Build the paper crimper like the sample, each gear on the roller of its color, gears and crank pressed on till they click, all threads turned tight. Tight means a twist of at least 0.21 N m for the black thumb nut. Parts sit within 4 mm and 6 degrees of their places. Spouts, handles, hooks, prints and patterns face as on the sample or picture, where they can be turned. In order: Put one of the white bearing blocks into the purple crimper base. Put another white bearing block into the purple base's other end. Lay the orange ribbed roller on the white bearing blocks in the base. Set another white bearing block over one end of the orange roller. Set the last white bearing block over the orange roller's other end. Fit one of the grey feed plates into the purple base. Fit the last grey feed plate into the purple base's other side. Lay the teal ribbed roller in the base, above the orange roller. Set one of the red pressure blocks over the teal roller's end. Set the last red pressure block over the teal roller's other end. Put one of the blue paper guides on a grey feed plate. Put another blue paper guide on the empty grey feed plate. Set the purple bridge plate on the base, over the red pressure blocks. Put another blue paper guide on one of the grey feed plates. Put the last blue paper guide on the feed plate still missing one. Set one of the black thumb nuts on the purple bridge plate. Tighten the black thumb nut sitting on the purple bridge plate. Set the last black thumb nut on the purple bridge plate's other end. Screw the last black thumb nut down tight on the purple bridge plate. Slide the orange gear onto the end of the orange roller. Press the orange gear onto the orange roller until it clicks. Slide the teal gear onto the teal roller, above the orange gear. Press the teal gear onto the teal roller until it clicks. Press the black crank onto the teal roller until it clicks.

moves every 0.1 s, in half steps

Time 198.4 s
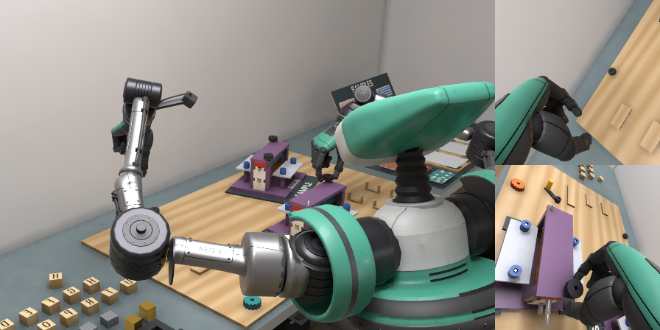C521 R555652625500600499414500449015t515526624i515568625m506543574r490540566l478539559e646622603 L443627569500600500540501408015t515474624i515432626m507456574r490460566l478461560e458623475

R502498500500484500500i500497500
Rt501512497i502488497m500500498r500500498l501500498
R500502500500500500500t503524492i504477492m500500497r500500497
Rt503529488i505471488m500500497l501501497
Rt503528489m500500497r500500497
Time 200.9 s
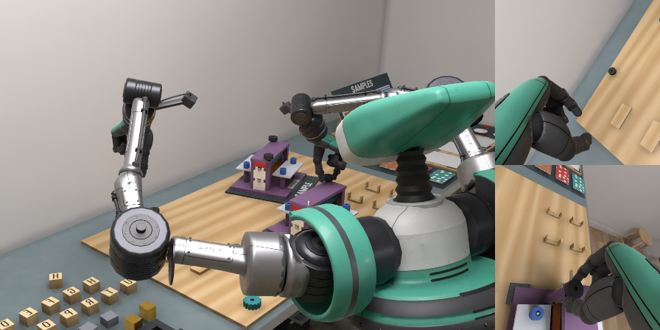C521 R555652625500600501593499538011t515529624i515565625m507545563r490543556l478542551e611594592 L443627569500600501540501408015t515474624i515432626m507456574r490460566l478461560e458623475

R500498500500538500500t500499500i500501500
R500500500500498500500t500498500i500501500
R500498498500458500500t501498500i501502500e524484495
R502498498498418500500t501498500i501502500
R502498500498394500500t500497500i500503500
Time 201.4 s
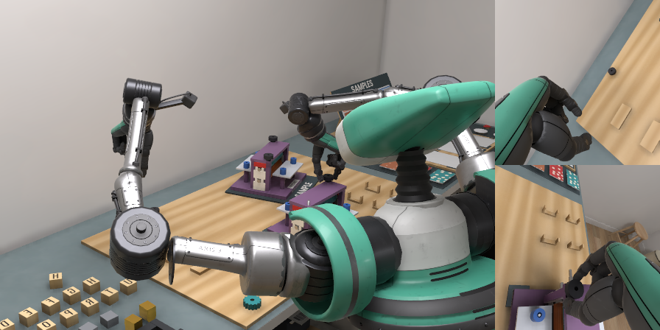C521 R555652625501600500588499548016t515526624i516568625m507545563r490543556l478542551e613592591 L443627569500600500540501408015t515474624i515432626m507456574r490460566l478461560e458623475

R502498500500384500500e591484504
R500500500500384500500t500498500m500499504r500499502l500499501
R500498498500384500500m500498507r500498506l501498505e610526518
R500498500498384500500t500499500m500498507r500499504l500499503
R502500502498386502500m500500506r500497504l501499505
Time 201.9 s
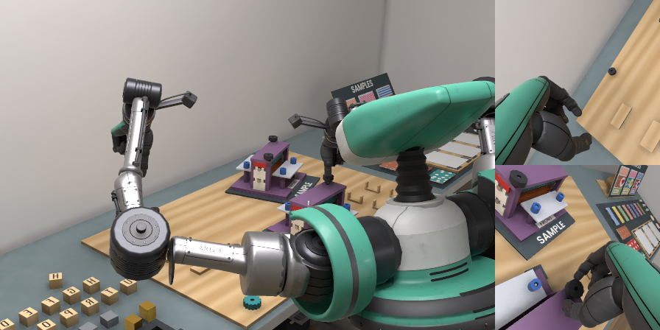C521 R555652625501600500505500600018t515523624i515571625m507543569r490541561l478540555e638595594 L443627569500600501540501408015t515474624i515432626m507456574r490460566l478461560e458623474

R502500500498386502500m500500502r500498504l501499504e603552503
R502500500500384502500m500500502l501499504
R502500500500386500500m500500502l500500502
R502500502498390500500r500501502l500500501e544550503
R500500502498392500500
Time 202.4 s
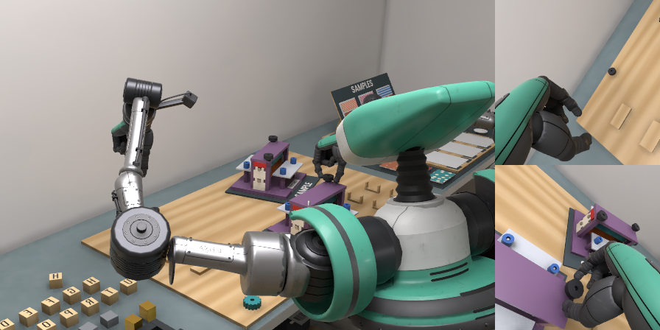C521 R555652625502600500418501557019t515523624i515571625m507543573r490540565l478539559e658609595 L443627569500600501540501408015t515474624i515432626m507456574r490460566l478461560e458623475

R498498502498392502500m499501501e495566526
R500500502496390501500
R502502502496388501500
R500500500496390501500t500503500i500497500m500500501
R498500498498414502500t500505500i500495500
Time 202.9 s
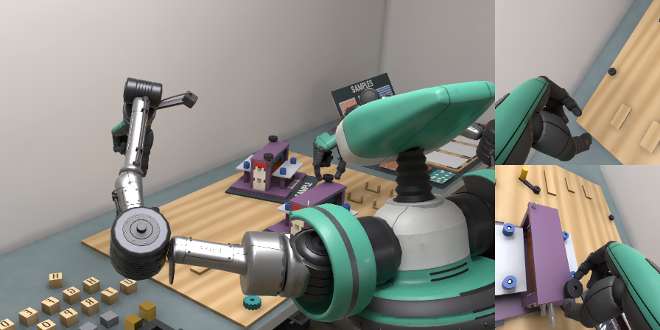C521 R555652625501600500406501465018t515523624i515571625m506543574r490540566l479539559e650621602 L443627569499600501540501408015t515474624i515432626m507456574r490460566l478461560e458623475

R498500498498448500500
R500500500500492500500t500501500i500498500
R502500500500530500500t500510497i501490497m500500499r500500499l500500499e523492493
R502500500502572500500t502521493i503479493m500500497r500500497l500500497
R502498500502600500500t503530489i504471488l501500497
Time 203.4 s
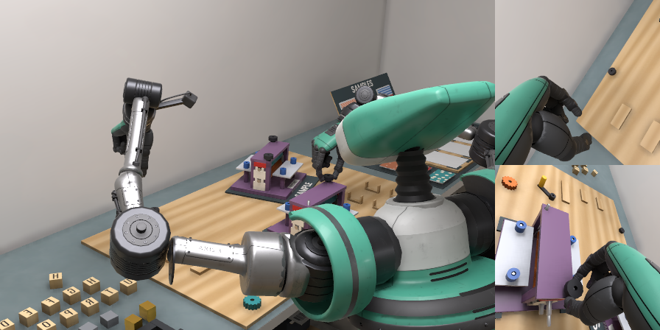C521 R555652625501600500406501467011t514528624i516565625m506543573r490540565l478539558e650621602 L443627569500600500540501408015t515474624i515432626m507456574r490460566l478461560e458623475

R502498498502612500500t504528490m500500497r500500497e560476473
R502498498500612500500i501472488m500500497r500500497l501501498
R501496494500610500500t512525490i492475488m500500497l501501498e517462482
R500496498502612502500t517525490i494475488m500500497r500500497l500500498
R500498502502614500500t516524491i501476490m500500497l500500498e469450496
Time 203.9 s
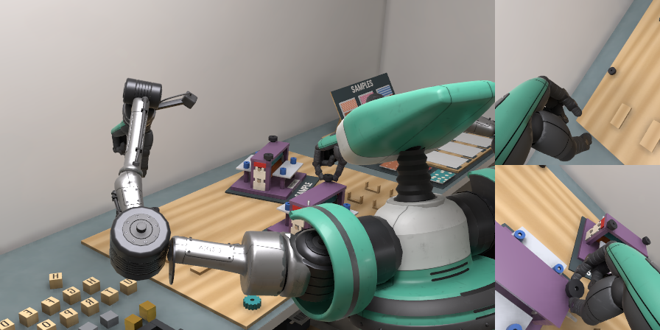C521 R555653625501600499420501560008t511530623i517564625m506543568r490540560l479540554e658613597 L443627569500600500540501408015t515474624i515432626m507456574r490460566l478461560e458623474

R500498502502616500500t512520493i501481493m500500497r500501497l500500498
R500498498502616500500t506514496i501488496m500500497l500501498e421444504
R498498498502618500500t504510497i498490497m500500497r500501498l500501498
R498498500502618498500t502508498i501492498m500501498r500501498e392456502
R498498500502618498500t501509498i501491498l500501499
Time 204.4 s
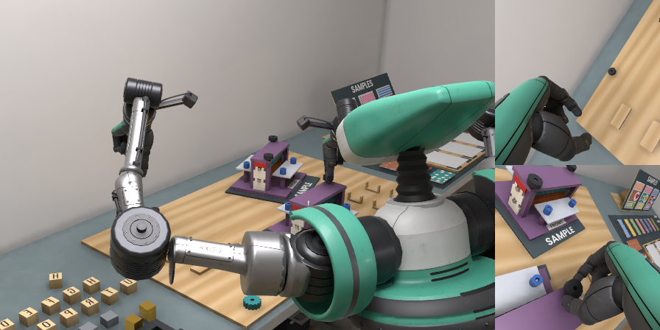C521 R555652625500600500509500600011t518528624i515565625m506544564r490541557l478541551e639601598 L443627569499600501540501408015t515474624i515432626m507456574r490460566l478461560e458623475

R498498500502618498500t502513497i502488497m500501499r499501499e385462485
R498498498500618498500t503520494i503483494r499502499e388456470
R500498498499618496500t503519494e393464465
R500498500500614498500t502516496i502486496r500501500e404484471
R498498500500590498500t501506499i501495499r500499500
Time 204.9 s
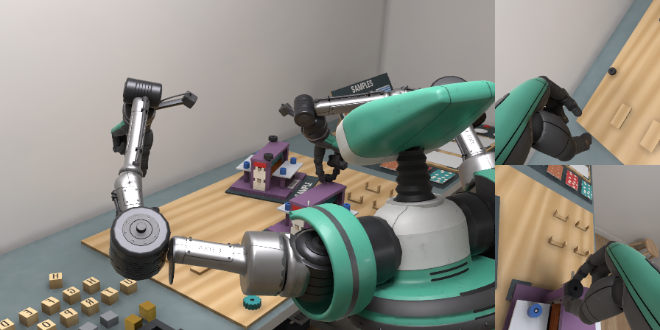C521 R555652625500600500589500545011t517529624i515564625m506545563r490543556l478542551e613594592 L443627569499600501540501408015t515474624i515432626m507456574r490460566l478461560e458623474

R498496500500560498500t500499500i500501500
R500498500500518498500t501498500i500501500
R502498498500480500500t501497500i500501500
R502498498498436500500t501497500i500502500e540480498
R502498498498404500500t500497500i500503500
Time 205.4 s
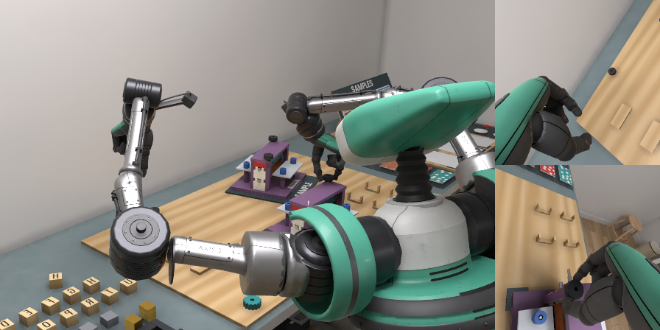C521 R555652625501600501592499540015t517526624i515567625m506545563r490542556l478542551e611594592 L443627569500600500540501408015t515474624i515432626m507456574r490460566l478461560e458623475

R500498500500388500500e584478501
R500498500500384500500t499498500m500499504r500498502l500499501
R500498498498384500500i500501500m500499506r500498506l501498505
R502500498498384500500t499499500i500501500m500500507r500499505l500499504e612538520
R502500500500384500500t499499500m500500506l500499503
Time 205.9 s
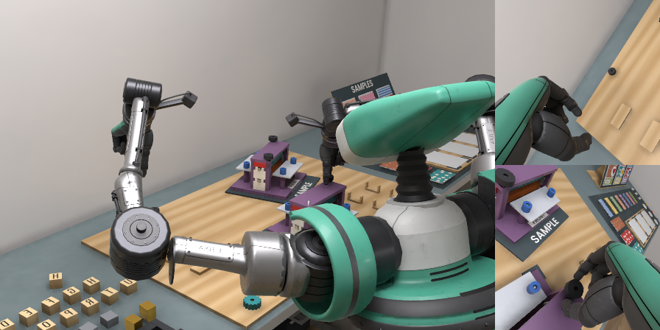C521 R555652625501600500515500599019t516523624i515570625m506544568r490540561l478540555e636594594 L443627569500600501540501408015t515474624i515432626m507456574r490460566l478461560e458623475

R502500502500384500500m500500505r500500502l501498503
R502500500498386502500r500500502e595558503
R502500500498386502500t499500500m500500502r500500502l501499503
R500500502498388502500r500500502
R501500504498392500500m500500501r500500502e530546506
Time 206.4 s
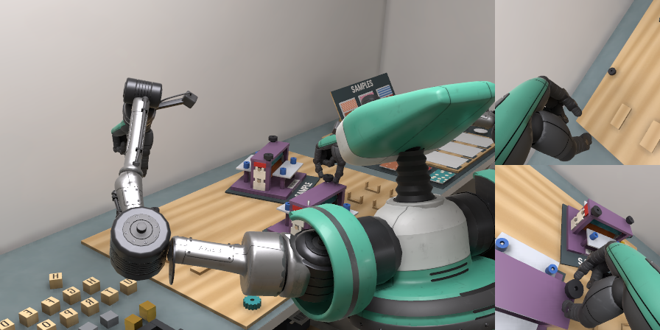C521 R555652625501600500424501565020t515522624i515571625m506543573r490540564l479538558e657608595 L443627569500600501540501408015t515474624i515432626m507456574r490460566l478461560e458623475

R500500502498394500500r500500502l500501501e508556517
R500498502498392500500e485562526 Le498500500
R502502502496388501500r500500501
R500500502496384501500
R498500498498400502500t500505500i500495500
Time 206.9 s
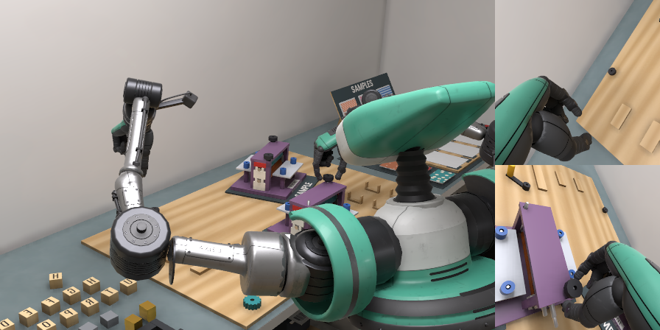C521 R555652625501600500403501474019t515522624i515571625m506543574r490540566l479539559e652620601 L443627569499600500540501408015t515474624i515432626m507456574r490460566l478461560e458623475

R498500498498430502500
R500500498498462500500t500505500i500495500
R502500500500484498500t500503499i500497499
Rt501515496i502485496m500500498r500500498l500500498
Rt502525491i504475490m500500497r500500497l501500497
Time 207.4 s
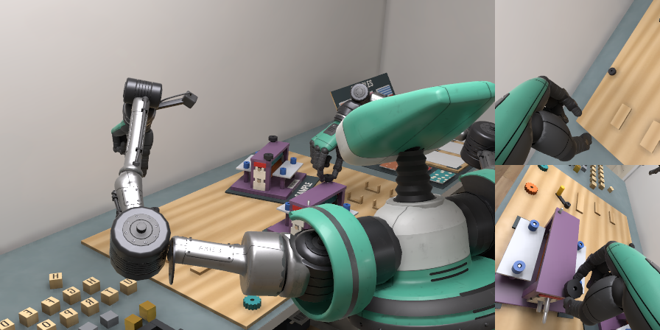C521 R555652625500600500418500443012t515528624i515566625m506543573r490540566l479539559e644622604 L443627569500600501540501408015t515474624i515432626m507456574r490460566l478461560e458623475

Rt503528489i505471488m500500497
R500500500500510500500t504529489i505471488m500500497r500500497l501501497
R500498500500526500500t503528489m500500497r500500497e523494493
R502498498500556500500m500500497l500500498
R502500500500588500500t502526490i505474490m500500497r500500497l500500498e567482476
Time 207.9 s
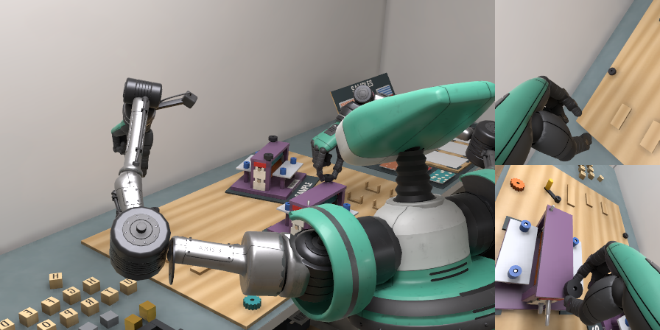C521 R555652625501600500409501459010t516529624i515565625m507543568r490540561l479540555e648622602 L443627569500600500540501408015t515474624i515432626m507456574r490460566l478461560e458623475

R502500500500608502500t502523492i504477492m500500497l500500498
R502498498500612502500t502519494i501480493m500500497r500501497l500501498
R499500496500612500500t506524492i498476490m500500497l500501498e528470480
R498500500500612500500t506523492i502476491m500501498r500501498
R500500498500612500500t505518494i501481493m500501498r500501499l500501499e480454494
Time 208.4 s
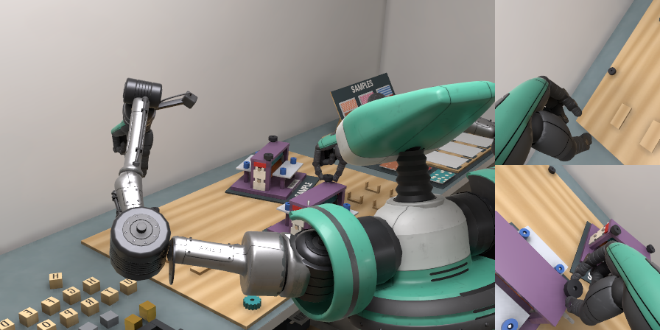C521 R555652625501600499414501552010t513529624i520564625m507544564r490541557l478541552e658615597 L443627569500600500540501408015t515474624i515432626m507456574r490460566l478461560e458623475

R500500498500614500500t506519494m500501499
R500500498502616498500m500501499r499501499
R498500500502618498500t504517495i502483495r499501499e409446506
R498498500500618498500t502516495r500501499
R500498500500618498500i502485495e389458498
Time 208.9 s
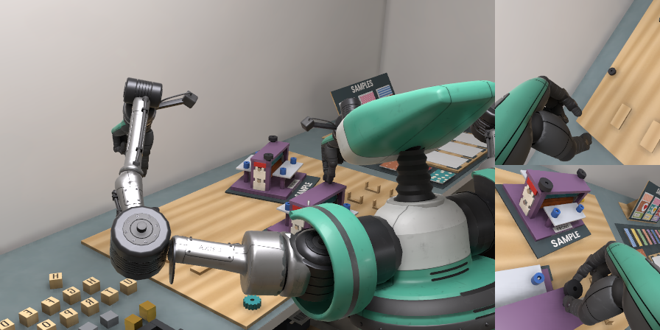C521 R555652625499600500498500600011t517528624i516564625m507545562r490542556l478542551e642603598 L443627569499600501540501408015t515474624i515432626m507456574r490460566l478461560e458623474

R498500498500618498500t501516496e388466493
R498500498499618496500t501514496i502487496r500501500e387460478
R500500498499618496500t501516496i502486496e389460468
R500498500500618498500t502516495e397472466
R500498500500604498500t501509498i501492498e417490474
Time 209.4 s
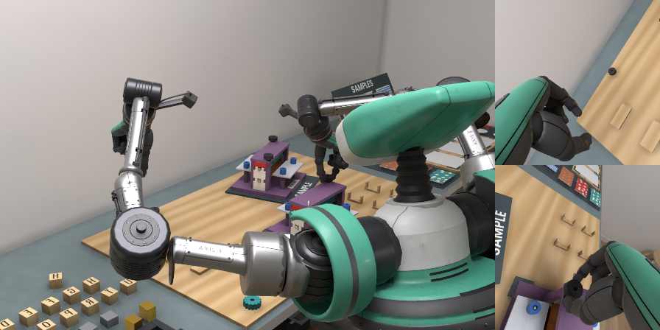C521 R555652625500600501585500553011t516528624i515565625m507545562r490543556l478542551e615594593 L443627569499600501540501408015t515474624i515432626m507456574r490460566l478461560e458623475

R500498500500576498500t500501500i500499500e441496480
R500498500498538500500t500499500i500501500
R500498498498498500500t501498500i500501500
R500500498498458500500t501498500i500502500
R502500498500420500500t501498500i500502500e551476498
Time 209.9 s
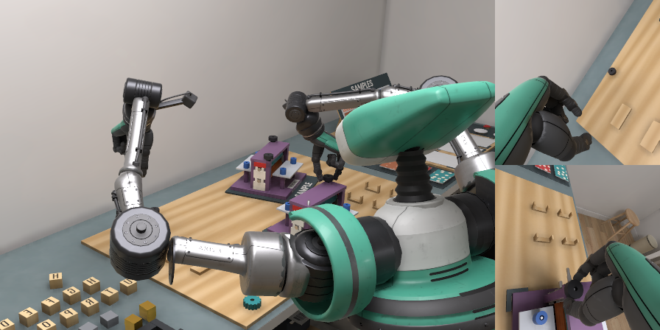C521 R555652625500600500594500534015t515526624i515567625m507545562r490543556l478542551e610593591 L443627569500600500540501408015t515474624i515432626m507456574r490460566l478461560e458623475

R502500500500396500500t500497500i500503500
R502498498500386500500m500499505r500498504l500499501
R500498498500384500500t500498500m500498507r500499504l501498505
R500498500500384500500i500501500m500499508r500499503l500499504
R500498500500384502500m500500503r500497504l500499503
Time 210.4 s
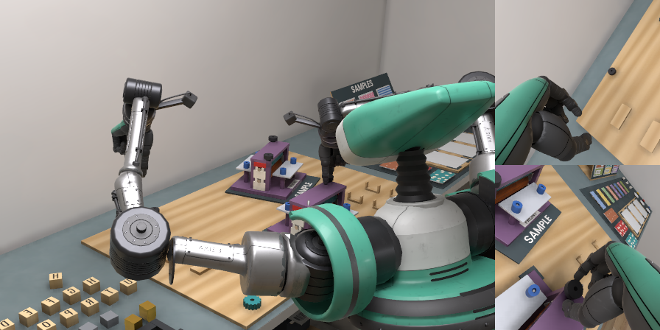C521 R555652625501600500525500597019t515523624i515570625m507543569r490542560l478540555e633591592 L443627569500600501540501408015t515474624i515432626m507456574r490460566l478461560e458623475

R502500500500384502500m500500502r500497504l500500502
R502500500500384500500m500500502
R502500500500384500500m500499503r500500502l501500502e587560505
R502500500498386500500m500500502
R502500502498390502500m500500502r500501501l500500502
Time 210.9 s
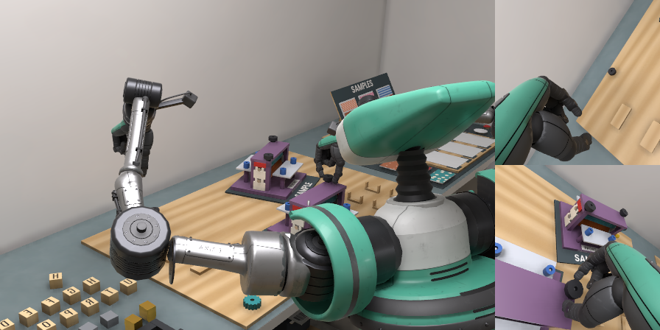C521 R555652625501600500430501572019t515523624i515571625m507543573r490539564l479540558e656605594 L443627569500600501540501408015t515474624i515432626m507456574r490460566l478461560e458623474

R501500504498394502500r500501501
R498500502498394500500r500501501e495564526
R500500502498390500500
R502502502498386500500r500500501l501499501
R500500500498390500500t500503500i500497500
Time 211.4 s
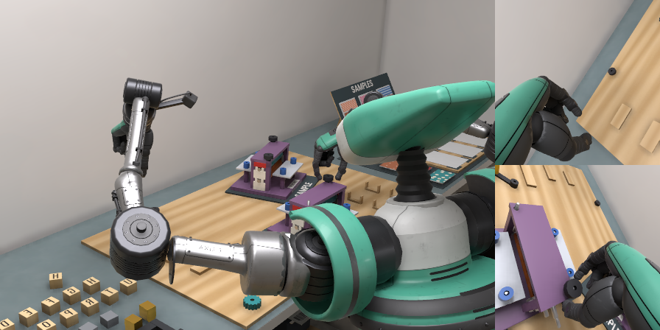C521 R555652625501600501401501484019t515523624i515571625m507543574r490540566l478539559e654618600 L443627569499600500540501408015t515474624i515432626m507456574r490460566l478461560e458623474

R498500498498414500500t500505500i500495500
R498500498498448500500i500495500
R500500500500492500500t499500500i500499500
R502500500500530500500t500508498i501491498m500501499r500501499l500500499
R502500500500572500500t501520494i503480493m500500497r500500497l500500498e557482480
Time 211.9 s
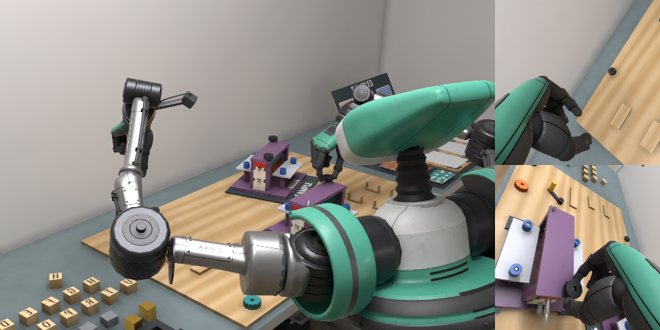C521 R555652625500600500411500454012t515527624i515566625m507543574r490540566l479539560e647621603 L443627569500600500540501408015t515474624i515432626m507456574r490460566l478461560e458623474

R502500500500600500500t503530489i505471488l501500497
R502498500500610500500i505472488m500500497r500500497
R502498500500608500500t504528489i505472488m500500497r500500497l501500497
R500498500502606502500t505526490i505473489m500500497r500500497e517466482
R500498500502606502500t504522492i504477491m500500497r500500497l500500498
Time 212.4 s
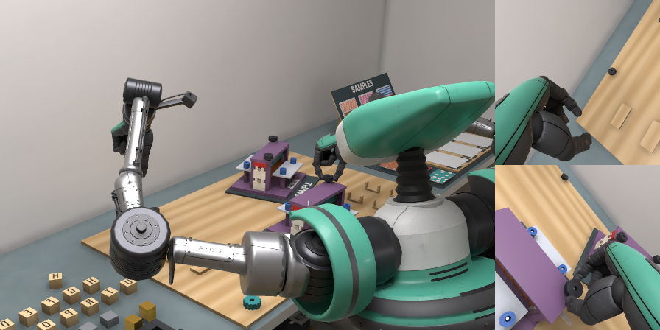C521 R555653625501600499409501541009t514530624i515564625m507543569r491540561l480539555e659615597 L443627569500600500540501408015t515474624i515432626m507456574r490460566l478461560e458623475

R500498498500610500500t503518494i503481494m500500497r499500497l500500498e474448493
R500498498500614500500t502515496i503484496m500500497l500500498
R498498500500616500500t502512497i502487496m500500497r500501498l500501498
R498498500500618500500t502509498i502489497r500501498e407448503
R500498500500618498500t502507498i501492498m500501498l500501499
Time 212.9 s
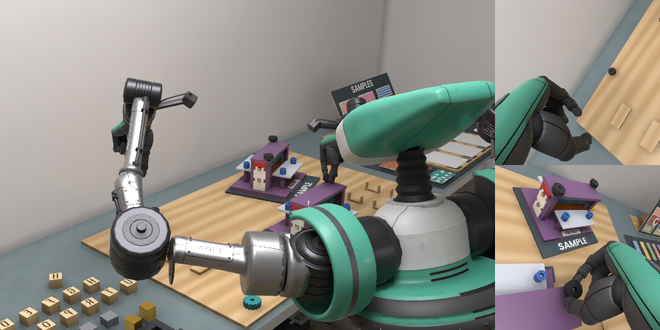C521 R555652625499600499484500599010t514528624i516564625m507543564r490540558l479540552e645602597 L443627569499600501540501408015t515474624i515432626m507456574r490460566l478461560e458623475

R500498498500618498500t502506499i500496499r500501499l500501499e387462497
R498500498500618498500m500501500r500502500
R500500498500618498500t503509498i501494498l500501500e388472482
R500500498498618498500i501493498r499502499l500501500e392468469
R498498498500616498500t503509498e404480469
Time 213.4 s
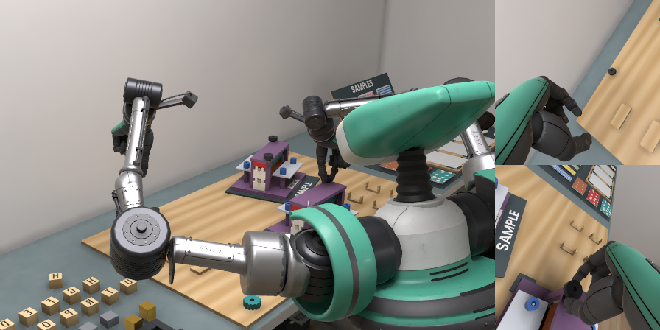C521 R555652625499600501576500565012t514528624i516564625m507545564r490542557l478541552e619594594 L443627569499600500540501408015t515474624i515432626m507456574r490460566l478461560e458623475

R498498500500596498500t501504499i500497499r500500499e425500481
R498498500498566500500t500499500i499500500r501499501l500499500
R500498500498526500500t500498500i500501500
R500500498498488500500t500498500i500501500
R500500498498446500500t501498500i501502500
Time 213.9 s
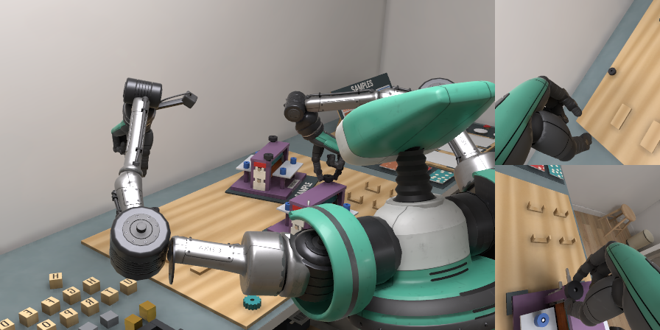C521 R555652625500600501597500526014t513526624i515566625m507545564r491542557l478541552e609594592 L443627569500600500540501408015t515474624i515432626m507456574r490460566l478461560e458623475

R500500498498410500500t500496500i500504500e557478500
R502498498500390500500t501496500i500503500
R502498498500384500500t501498500m500499505r499499504l500500503e594484501
R502500500500384500500i500501500m499500506l501499503
R500500500500384500500i500501500m499500506l501498504e612534520
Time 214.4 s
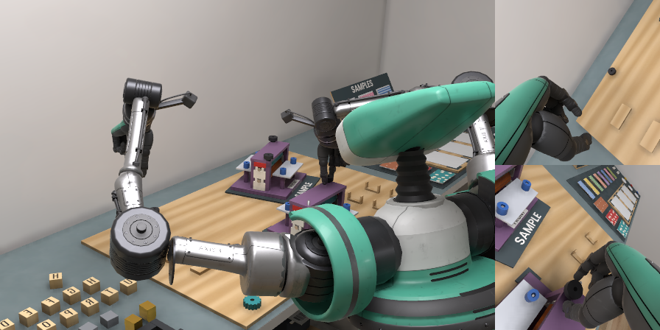C521 R555652625501600500539500592020t514522624i515570625m507544568r490541560l478540554e629591592 L443627569500600501540501408015t515474624i515432626m507456574r490460566l478461560e458623475

R500498500500384502500m500500506r500500502l501499504
R502498500500384502500m500500502r500500502l500500504
R502500500500384500500m500500502r500500502e598554502
R502500500500386500500m500500502r500500502l500500502
R500500500498388500500m500500502r500500502
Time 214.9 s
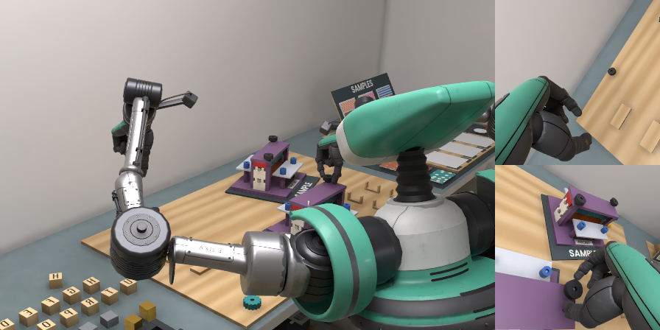C521 R555652625501600501441500581020t514522624i515571625m506544573r490541564l478539559e654604595 L443627569500600501540501408015t515474624i515432626m507456574r490460566l478461560e458623475

R500500502498392502500r500500502
R501500504498392502500m500500501
R500500502498392500500r500499501e491562526
R500500502496390501500
R500502502496386499500
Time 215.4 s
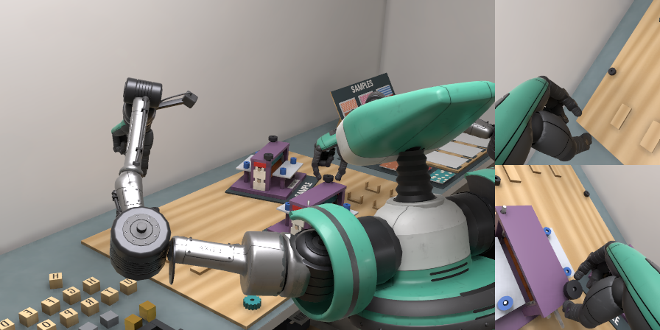C521 R555652625501600501400501498020t514522624i515571625m506544574r490540566l478539559e656619599 L443627569499600501540501408015t515474624i515432626m507456574r490460566l478461560e458623475

R500500500498396500500t501505500i500496500
R500500498498422502500
R500500498498454502500i500496500
R500500498500480500500
Rt501511497i502488497m500500498r500500498l501500499
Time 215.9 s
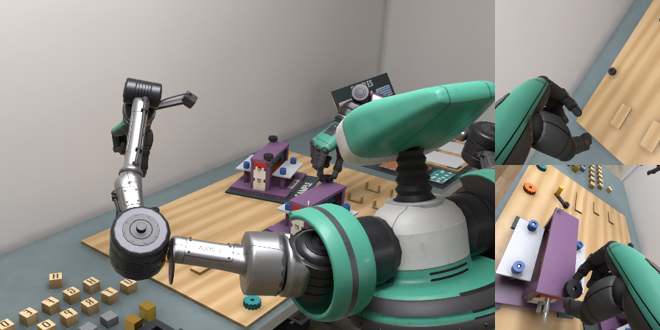C521 R555652625500600500418499443014t515527624i515567625m506544574r490540566l478539559e644623604 L443627569500600500540501408015t515474624i515432626m507456574r490460566l478461560e458623475

Rt502523493i503477492m500500497r500500497l501500497
Rt503529489i505471488m500500497r500500497
R502498500500508500500m500500497r500500497l501500497e509490496
R502496500500522500500t502529489m500500497r500500497l501500498
R500496500502548498500t502528489i505473489m500500497r500500497l500500498
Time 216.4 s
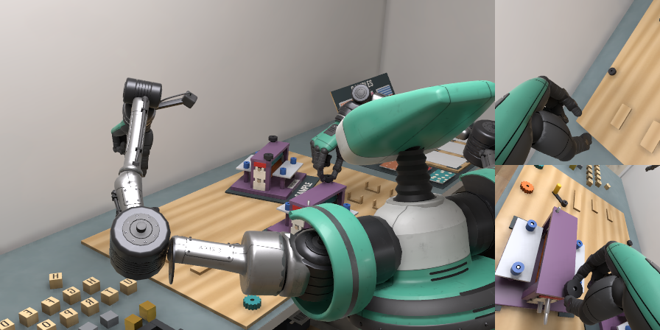C521 R555652625500600500414500448009t515529624i515564625m507544570r490540562l479539556e646621603 L443627569500600501540501408015t515474624i515432626m507456574r490460566l478461560e458623474

R500498500502582498500t503524491i505476491m500500497r500500497l500500498
R502498500502606500500t503520494i503481494m500500497l500500498e566478474
R502498500500612502500t504517495i500483495m500500497r500501497l500501498
R500498500500612502500t507518495i499482494m500500497l500501498
R500498500500612502500t505515496i501484495m500500497
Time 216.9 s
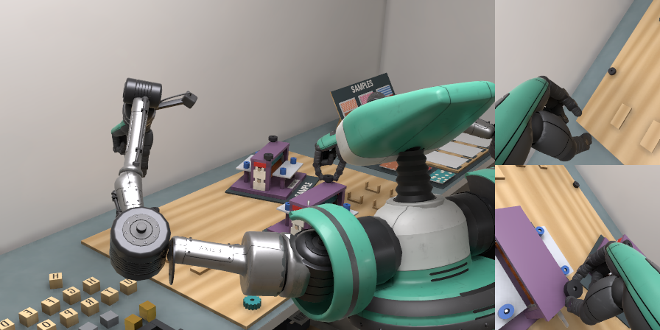C521 R555652625501600500405501530010t514529624i516565625m507544565r490540558l479540552e658617597 L443627569500600501540501408015t515474624i515432626m507456574r490460566l478461560e458623474

R500498500500612500500t504510497i501490497m500501498r500501499l500501499e486452491
R500498500500614500500t502507498i500494498m500501498l500501499
R500498500502616500500t502505499i500496499m500501500r499502499
R500498500502618500500t501506499i500494499m500500501r499502500l500501500e415448505
R500498500502618498500t502511497i502489497
